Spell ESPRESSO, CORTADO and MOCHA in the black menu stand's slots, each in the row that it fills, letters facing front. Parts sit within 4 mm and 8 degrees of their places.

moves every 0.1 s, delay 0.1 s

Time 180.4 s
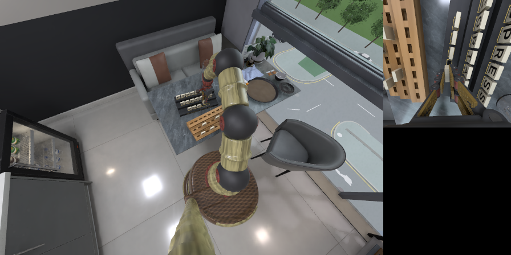C564 R527727428500600501458500591011e533582356

R498507500500510500500
R500504499
R500501499
hold
hold
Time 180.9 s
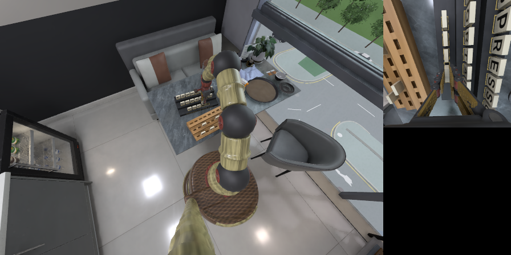C564 R527730429500600500466500594011e532584357

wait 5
R500504499
R500510499
R500513498
R500511499
R500508499
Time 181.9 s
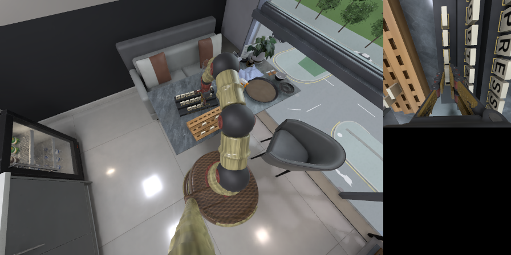C564 R527735429500600500466500594011e532587358

R500507499
R500506499
R500505499
hold
hold
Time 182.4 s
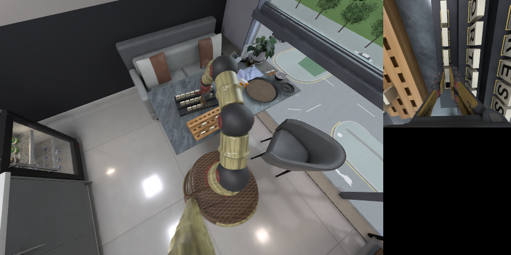C564 R527739429500600500466500594011e532590360

R500499499500500500508
hold
hold
hold
hold
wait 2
